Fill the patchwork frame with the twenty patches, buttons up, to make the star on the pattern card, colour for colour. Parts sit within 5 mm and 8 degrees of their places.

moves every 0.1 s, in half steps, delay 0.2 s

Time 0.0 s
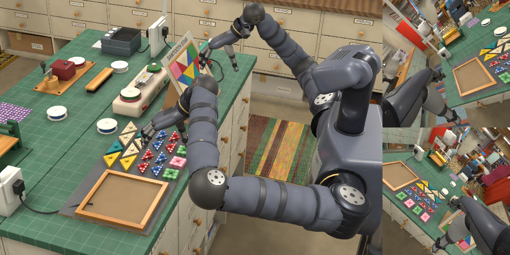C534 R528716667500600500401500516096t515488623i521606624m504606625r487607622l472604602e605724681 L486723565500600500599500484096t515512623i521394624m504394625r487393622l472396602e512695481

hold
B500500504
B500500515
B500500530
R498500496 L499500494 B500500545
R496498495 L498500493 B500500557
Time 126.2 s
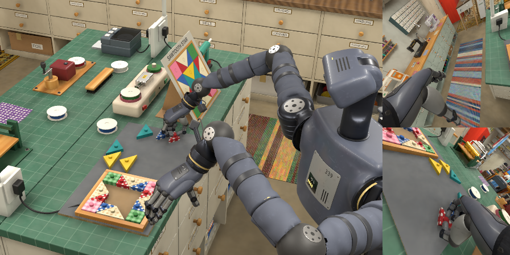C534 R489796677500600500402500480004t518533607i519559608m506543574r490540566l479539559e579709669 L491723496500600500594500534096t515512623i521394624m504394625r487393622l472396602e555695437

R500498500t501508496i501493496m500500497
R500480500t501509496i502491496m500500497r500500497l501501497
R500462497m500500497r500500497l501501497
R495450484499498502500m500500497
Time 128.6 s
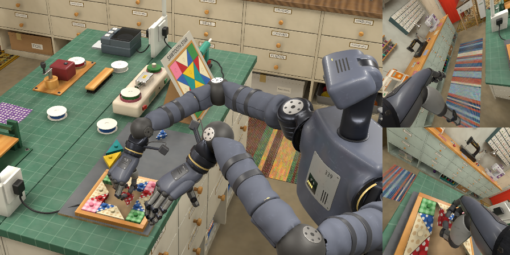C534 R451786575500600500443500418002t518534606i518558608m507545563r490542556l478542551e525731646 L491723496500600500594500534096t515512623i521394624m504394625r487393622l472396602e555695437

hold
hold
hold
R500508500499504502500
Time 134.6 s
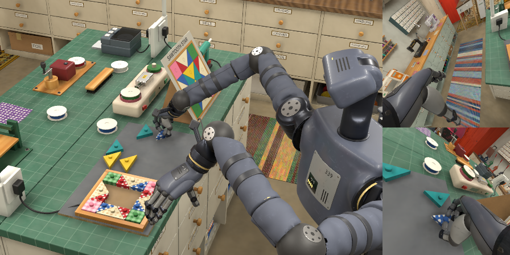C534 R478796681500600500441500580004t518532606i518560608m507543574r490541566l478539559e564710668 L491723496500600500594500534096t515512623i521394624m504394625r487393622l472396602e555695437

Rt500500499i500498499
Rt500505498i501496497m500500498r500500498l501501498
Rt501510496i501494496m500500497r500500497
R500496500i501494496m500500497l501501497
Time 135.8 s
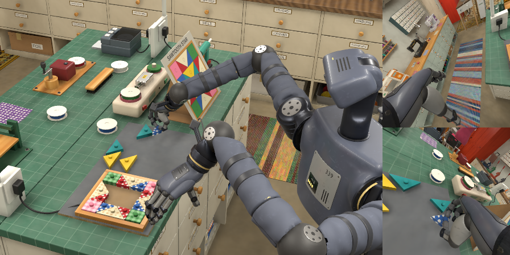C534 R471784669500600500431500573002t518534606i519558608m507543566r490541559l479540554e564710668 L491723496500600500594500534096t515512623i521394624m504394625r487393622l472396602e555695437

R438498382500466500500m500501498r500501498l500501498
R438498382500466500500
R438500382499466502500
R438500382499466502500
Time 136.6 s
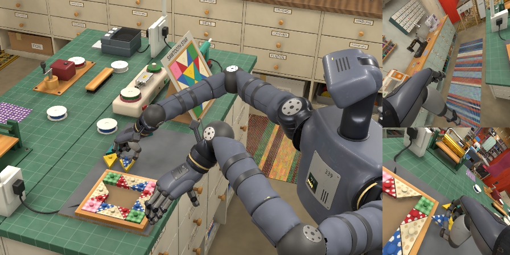C534 R445784619500600500405500532002t518534606i519558608m507544563r490542556l478542551e536726656 L491723496500600500594500534096t515512623i521394624m504394625r487393622l472396602e555695437

R462514427500478500500e455522459
R476514452500486500500e473518473
R491512478e487506488
Re497500498
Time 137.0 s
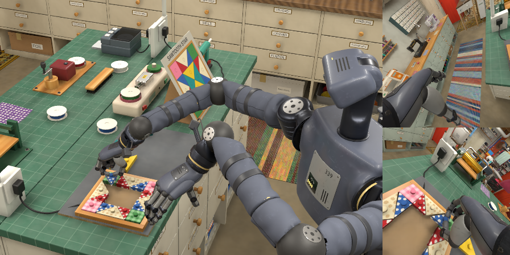C534 R437787603501600500401501516002t518534606i519558608m507544563r490542556l478542551e526730647 L491723496500600500594500534096t515512623i521394624m504394625r487393622l472396602e555695437

R500498500
hold
hold
hold
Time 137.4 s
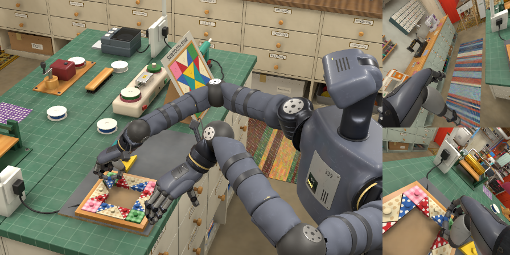C534 R436787602500600500401500516002t518534606i519558608m507544563r490542556l478542551e525730646 L491723496500600500594500534096t515512623i521394624m504394625r487393622l472396602e555695437

R500502503502504501500
R502506504500508503500
R502512501500506500500
R502514501
R500518500
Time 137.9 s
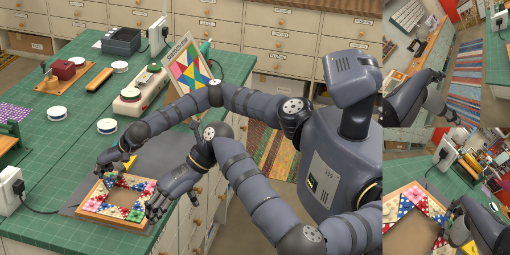C534 R436789602500600500402500519002t518534606i519558608m507544563r490542556l478542551e525731646 L491723496500600500594500534096t515512623i521394624m504394625r487393622l472396602e555695437

R499520502
R498518503t502508496i501490494m500501499r500501499
R495514506
R495510506
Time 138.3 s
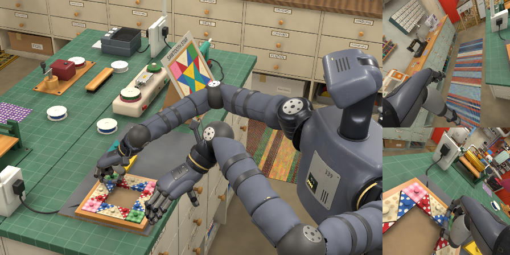C534 R436793603500600500402500519002t518534606i519558608m507545563r490542556l478542551e525732646 L491723496500600500594500534096t515512623i521394624m504394625r487393622l472396602e555695437

R498508503
Rt501507497i501492495
Rt501504499i501495497
Rt501503499
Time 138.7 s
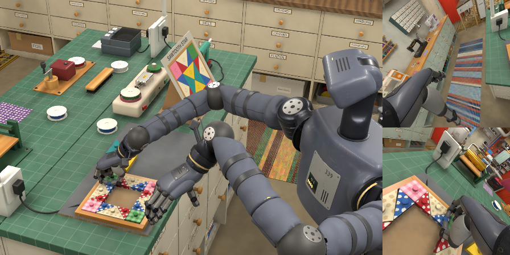C534 R435794603500600500402500519003t519534606i519557608m507545562r490543556l478542551e525732645 L491723496500600500594500534096t515512623i521394624m504394625r487393622l472396602e555695437

Rm500500501
Rt500503499i500496498
Rt500501500i500499500m500499500
Rt500499500i500501500m500500499
Rt500498500i500502500
Rt500496500i500503499
Rt500495500i499504500
hold
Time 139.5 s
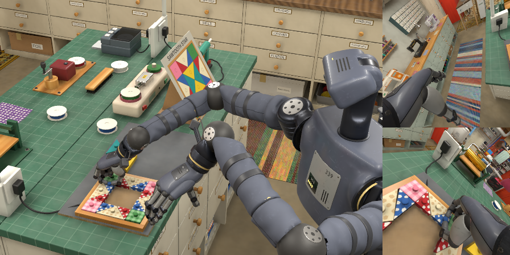C534 R436794604500600500402500519005t519532606i519559608m507545562r490543556l478542551e525732645 L491723496500600500594500534096t515512623i521394624m504394625r487393622l472396602e555695437

Rt500499500
Rt500501500
Ri500501500
R500496500t500501500
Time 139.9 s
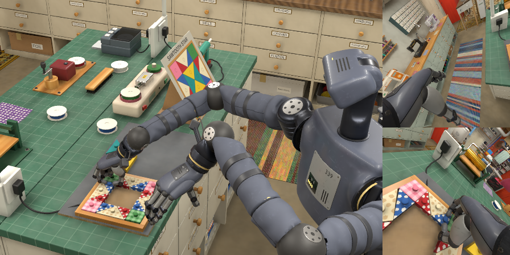C534 R435794604500600500402500519010t519529606i518563608m507545562r490543556l478542551e525732645 L491723496500600500594500534096t515512623i521394624m504394625r487393622l472396602e555695437

R500482500
R499468502t500499500i500504500m500499503r500499502l500499501
R501464516500498500500t499498500i500503500m500498507r500497503l501497503
R501466536500494500500t499499500m500499508r500498506l500499504
R499476564500490500500m500499507r500499504l500499503
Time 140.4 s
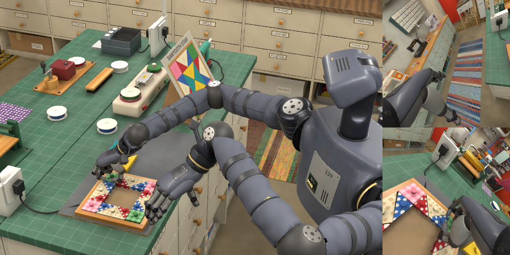C534 R435789605500600501402500519012t519528606i518566608m507544565r490542557l478541552e526731646 L491723496500600500594500534096t515512623i521394624m504394625r487393622l472396602e555695437

R500486590500486500500m499500505r500500503l500501504
R500494610500484500500m499500504r500500502l501499505
R500496617499482502500r500500502
R499498622499480502500r500500502
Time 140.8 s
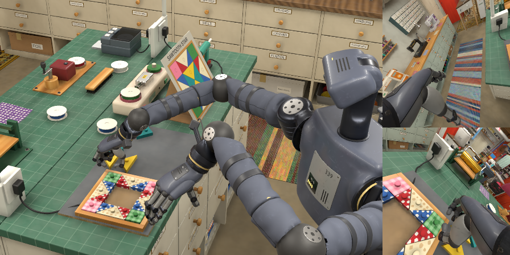C534 R435786622500600501400500509012t518528606i518566608m506543573r490540562l478540557e533727653 L491723496500600500594500534096t515512623i521394624m504394625r487393622l472396602e555695437

R499502622500480500500r500500502
R500506614500482500500r500500502
R500510600500484500500r500500502
R501516576502488501500
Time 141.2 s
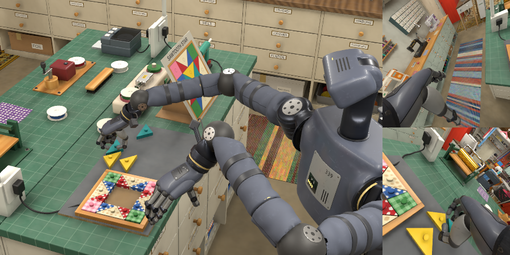C534 R435786648500600500400500496012t518528606i518566608m506543574r490540564l479539559e537726657 L491723496500600500594500534096t515512623i521394624m504394625r487393622l472396602e555695437

R500518547502492501500
R500512523
R500504507
hold
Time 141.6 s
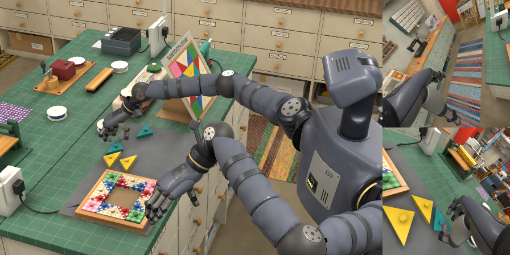C534 R435789659500600500401500489012t518528606i518566608m506543574r490540566l479539559e536727656 L491723496500600500594500534096t515512623i521394624m504394625r487393622l472396602e555695437

hold
R501514498
R501528498
R501530498
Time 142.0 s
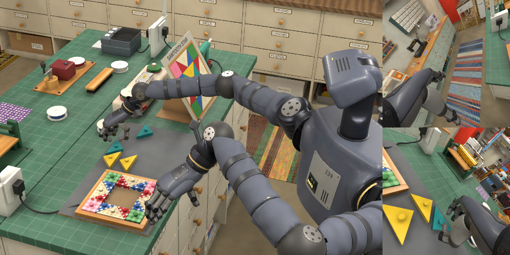C534 R435790659500600500401500489012t518528606i518566608m506543574r490540566l479539559e536728655 L491723496500600500594500534096t515512623i521394624m504394625r487393622l472396602e555695437

R500522500t500504500i500496500
R501516498500498500500t500505500i500495500
R501508498i500495500
R500502500i501495500
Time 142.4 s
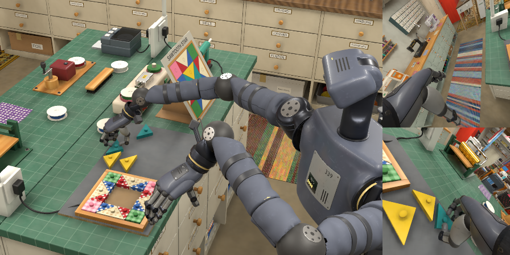C534 R435796659500600500401500489008t518531606i518564608m506543574r490540566l479539559e536729655 L491723496500600500594500534096t515512623i521394624m504394625r487393622l472396602e555695437

Rt500499500i501495500
Rt500496500i501495500
Ri500497500
Rt500503499i500497498
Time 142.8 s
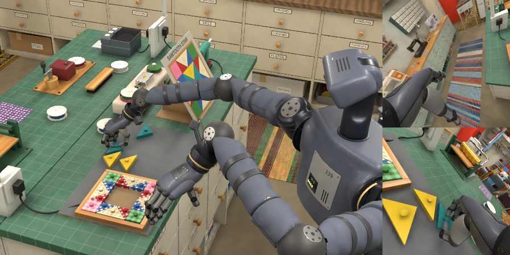C534 R435796659500600500401500489005t518531606i519559608m506543574r490540566l479539559e535730655 L491723496500600500594500534096t515512623i521394624m504394625r487393622l472396602e555695437

Rt501508497i501495496m501500497r500500497l500500498
Rt501511496i501493495l501500497
R500488500m500500497
R500468500t500509497i501491496m500500497r500500497l501501497
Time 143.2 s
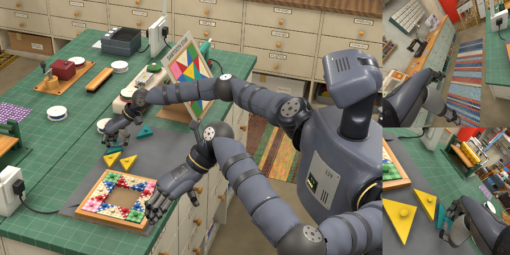C534 R435796659500600500401500489003t518533606i519557607m507543572r490540564l479539558e535730655 L491723496500600500594500534096t515512623i521394624m504394625r487393622l472396602e555695437

R503452490500508500500m500500497
R506448475500518500500m500500497r500500497l500500498
R512460457498530499500t501508496i502491495m500500497r500500497l500500498
R515476439498540499500
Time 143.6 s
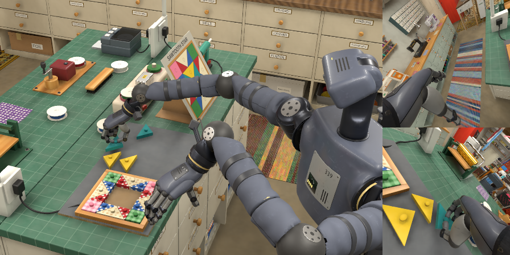C534 R435788657500600500400500495002t517533606i518557608m507543568r491540561l479540555e538726657 L491723496500600500594500534096t515512623i521394624m504394625r487393622l472396602e555695437

R517488430500548500500m500500497r499501497l500501498
R520492420500556500500e492496497
R521496411500562500500e478504486
R521496401500570500500m500501498r500501499l500501499e459514472
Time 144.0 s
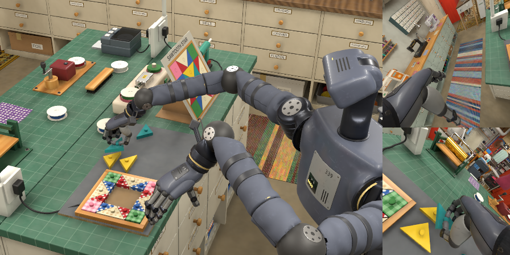C534 R439785643500600500404500528002t517534606i519557608m506544565r490541557l479540553e540724658 L491723496500600500594500534096t515512623i521394624m504394625r487393622l472396602e555695437

R524498393500576500500e439526455
R525500386500580500500e423532436
R526504385500582497500m500501499r500501499l500501499e415532420
R526506387500578497500
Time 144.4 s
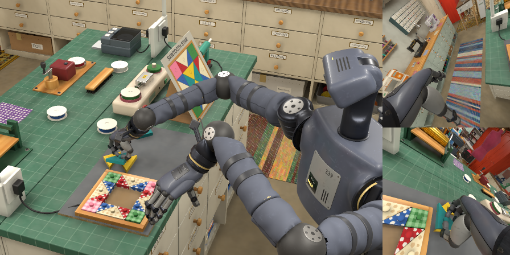C534 R445784621499600500432499573002t518534606i519557608m506545563r490542557l478541552e529728650 L491723496500600500594500534096t515512623i521394624m504394625r487393622l472396602e555695437

R525508396500572497500
R522514414500560497500
R517518440500544497500
R511516466500526497500
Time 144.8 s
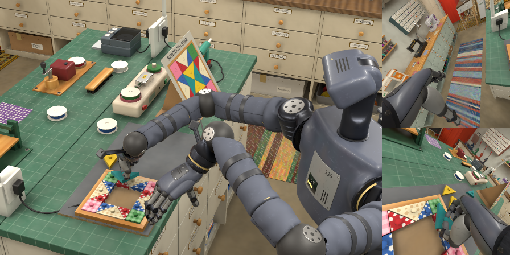C534 R450785600499600500477500597003t518534606i519557608m506545562r490542556l478542551e514735631 L491723496500600500594500534096t515512623i521394624m504394625r487393622l472396602e555695437

R505508486
R502502497
hold
hold
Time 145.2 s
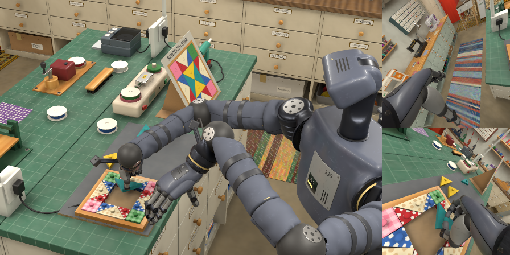C534 R451787596500600500489500599003t518534606i519557608m506545562r490542556l478542551e512737626 L491723496500600500594500534096t515512623i521394624m504394625r487393622l472396602e555695437

R501502498504502501500
R502506497507504500500
R502512497
R500516500503502500500
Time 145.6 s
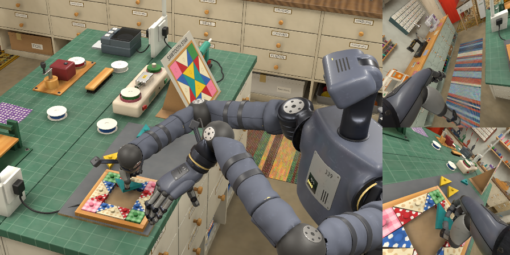C534 R451788595499600503490497599003t518534606i519557608m506545562r490542556l478542551e511738625 L491723496500600500594500534096t515512623i521394624m504394625r487393622l472396602e555695437

R499518502
R500520500
R502518501
R502514504
